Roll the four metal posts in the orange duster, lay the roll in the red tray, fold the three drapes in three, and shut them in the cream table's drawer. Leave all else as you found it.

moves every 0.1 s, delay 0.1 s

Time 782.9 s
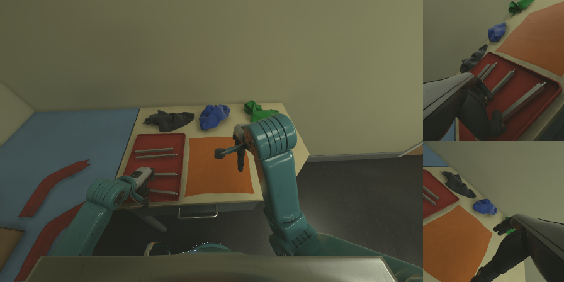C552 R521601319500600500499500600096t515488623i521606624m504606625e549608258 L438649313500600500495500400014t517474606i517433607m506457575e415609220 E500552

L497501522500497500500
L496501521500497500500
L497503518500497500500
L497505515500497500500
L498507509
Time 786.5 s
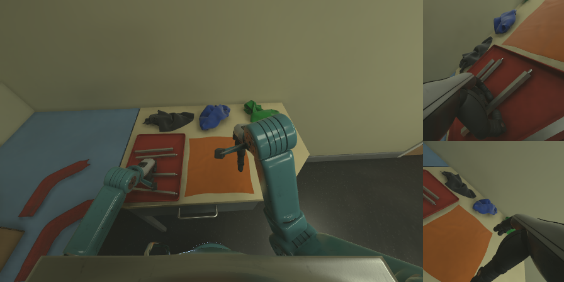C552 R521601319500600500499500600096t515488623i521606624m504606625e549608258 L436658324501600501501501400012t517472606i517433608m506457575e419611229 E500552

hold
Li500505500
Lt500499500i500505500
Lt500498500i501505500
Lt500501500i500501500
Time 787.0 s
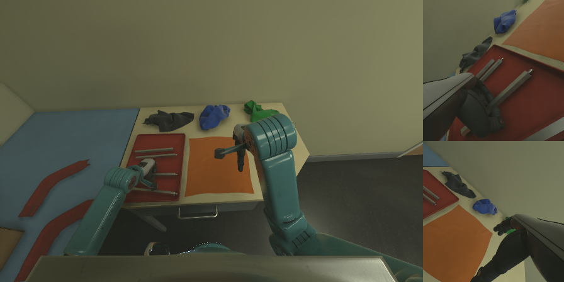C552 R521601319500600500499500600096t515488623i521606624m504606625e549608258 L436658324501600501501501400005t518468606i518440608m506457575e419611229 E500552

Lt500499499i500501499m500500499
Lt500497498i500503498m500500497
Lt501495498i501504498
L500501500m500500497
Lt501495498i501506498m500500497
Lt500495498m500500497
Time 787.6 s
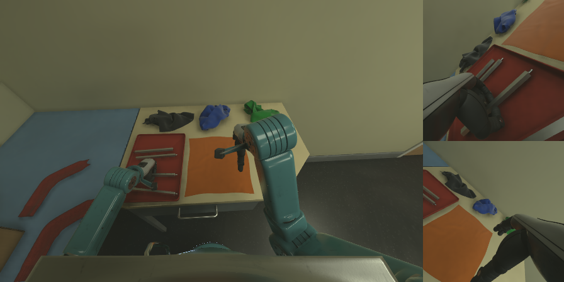C552 R521601319500600500499500600096t515488623i521606624m504606625e549608258 L436658324501600501501501400004t518467606i519441607m506457571e419611229 E500552

Lm500500497
Lm500500497
Lm500500497
hold
Lm500500497
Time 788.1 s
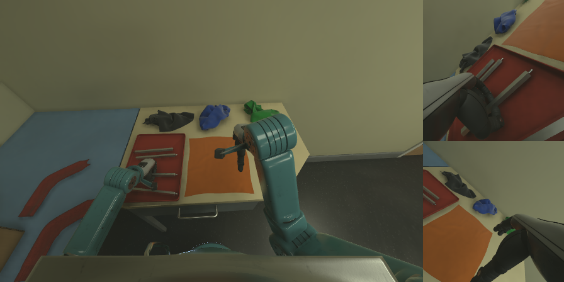C552 R521601319500600500499500600096t515488623i521606624m504606625e549608258 L436658324501600501501501400003t518467606i518441607m506456566e419611229 E500552

hold
hold
L500499500m500499498
L500497500
L500494500
L500491500
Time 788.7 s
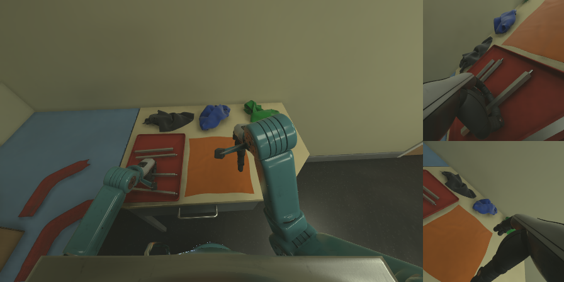C552 R521601319500600500499500600096t515488623i521606624m504606625e549608258 L436656324501600501501501400003t518466606i518441608m506455563e418611229 E500552

L500491500
L500490501t500495498i501506497
L500490501499500500500
L500491500
L500491500
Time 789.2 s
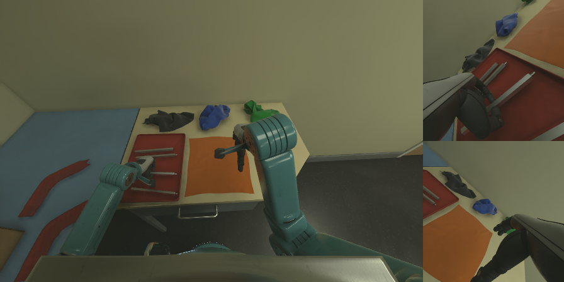C552 R521601319500600500499500600096t515488623i521606624m504606625e549608258 L436652324501600500501500400003t518466606i518442607m506455563e418611230 E500552

L500491500
L500492500500500501500
L500495500
hold
L500499501
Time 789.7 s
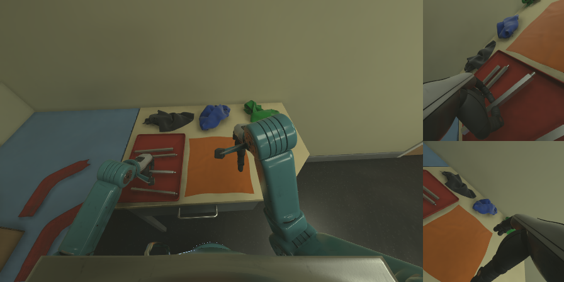C552 R521601319500600500499500600096t515488623i521606624m504606625e549608258 L436648324500600500501500400003t517466606i518442607m506455563e417611231 E500552

hold
hold
hold
L503500500
L506499500
L511498501
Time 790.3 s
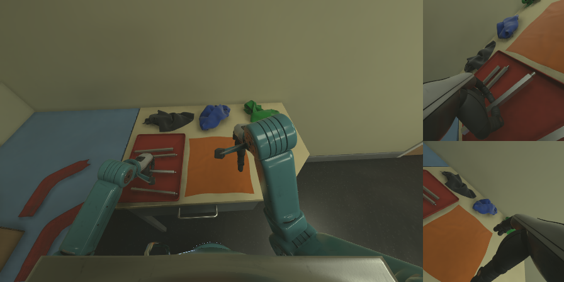C552 R521601319500600500499500600096t515488623i521606624m504606625e549608258 L438648324500600500501500400003t517466606i518442607m506455563e418611231 E500552

L515498502
L520498502
L525498502
L528498502
L529498503e512502508
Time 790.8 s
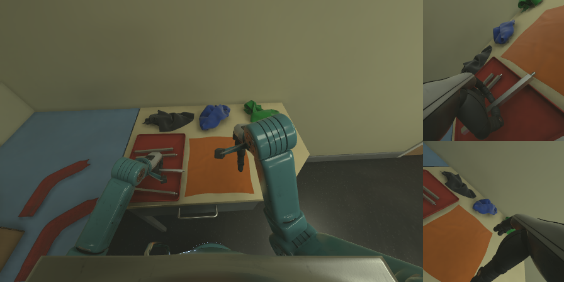C552 R521601319500600500499500600096t515488623i521606624m504606625e549608258 L449647325500600500501500400003t517466606i518442607m506455563e426613234 E500552

L529499502e506500510
L529500502500500499500e503500512
L530501502e500499514
L530501502e499498516
L529501501500499500500e503498516
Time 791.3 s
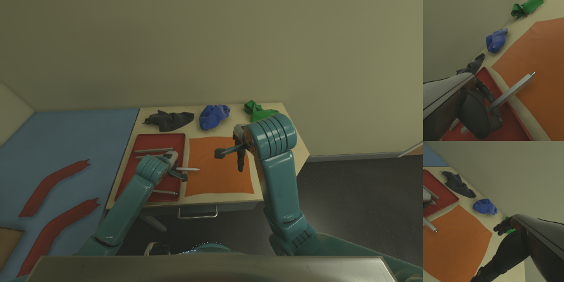C552 R521601319500600500499500600096t515488623i521606624m504606625e549608258 L465647327500600500501500400003t517466606i518442607m506455563e427612241 E500552

L529501501e504498517
L529501502e503496520
L529501502e502495522
L529500502e504494523
L529501501e507494522
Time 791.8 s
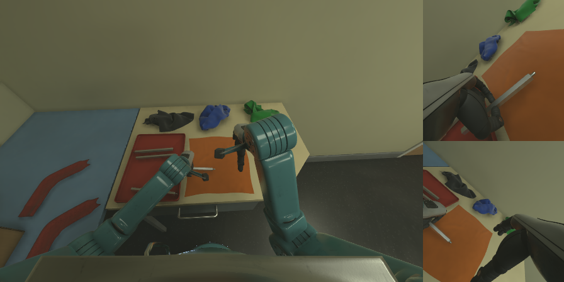C552 R521601319500600500499500600096t515488623i521606624m504606625e549608258 L480648328500600500502500400003t517466606i518442607m506455563e429610252 E500552

L529501501500499500500e514496517
L529501501
L530500502t502495498i501505498
L529500502
L527502501
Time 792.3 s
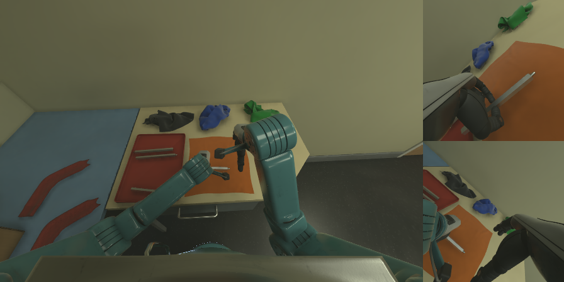C552 R521601319500600500499500600096t515488623i521606624m504606625e549608258 L496649329500600500503500400003t518467606i518442608m506455563e440609258 E500552

L525503501
L520505501
L515507501
L509509500e505498504
L504510500e499498506
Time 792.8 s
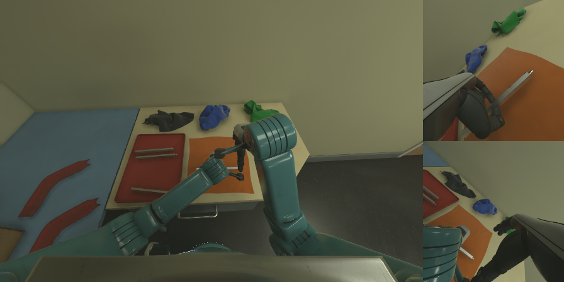C552 R521601319500600500499500600096t515488623i521606624m504606625e549608258 L505652329500600500503500400003t519467606i518442608m506455563e448608260 E500552

L501509500e497498505
L501507500500499499500e497498504
L500506500e498499503
L500504500
hold
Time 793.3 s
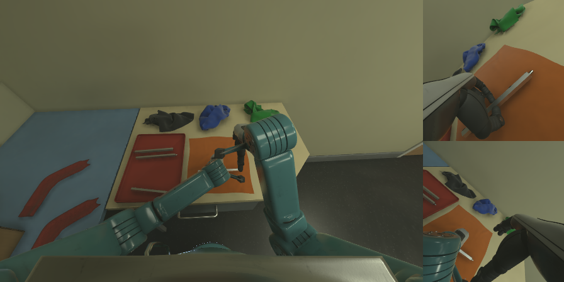C552 R521601319500600500499500600096t515488623i521606624m504606625e549608258 L506656329500600500504500400003t519467606i518442608m506455563e447607262 E500552

L500500500
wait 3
L500501500
L500502500
L500502500
L500502500
